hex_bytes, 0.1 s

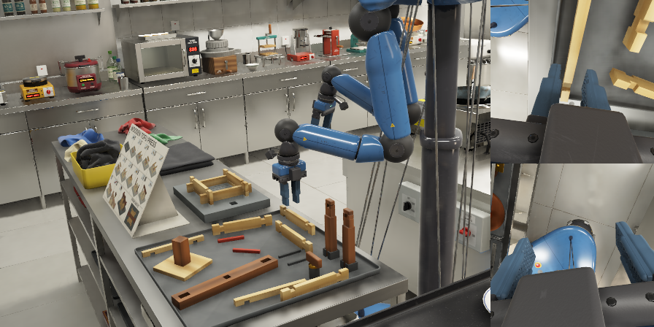R 256 558 2089, -21 97 15, 59 0 80, 94. L 96 642 1578, 1 100 0, -90 1 -44, 27. Base. Camera 719, -2 31 95, 100 7 0

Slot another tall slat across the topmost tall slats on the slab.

800800800800800800000800800800800800800B71800800800
